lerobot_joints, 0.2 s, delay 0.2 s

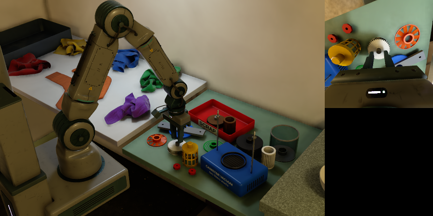R joints 11 23 -3 129 2 27 -12, 429 -101 838, 0 0 -100, 7 100 0, 29. Torso joints 470. Base. Camera -426 -1059 1792, 54 65 -54, 75 -66 -5
{"j1.pos": 11.1, "j2.pos": 23.4, "j3.pos": -3.5, "j4.pos": 129.2, "j5.pos": 2.4, "j6.pos": 27.3, "j7.pos": -12.2, "grip.pos": 27, "t1.pos": 469.8, "forward.pos": 0.0, "left.pos": 0.0, "turn_left.pos": 0.0}

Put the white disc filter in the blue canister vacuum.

{"j1.pos": 10.7, "j2.pos": 25.5, "j3.pos": -3.6, "j4.pos": 129.6, "j5.pos": 2.2, "j6.pos": 24.5, "j7.pos": -12.2, "grip.pos": 27, "t1.pos": 469.8, "forward.pos": 0.0, "left.pos": 0.0, "turn_left.pos": 0.0}
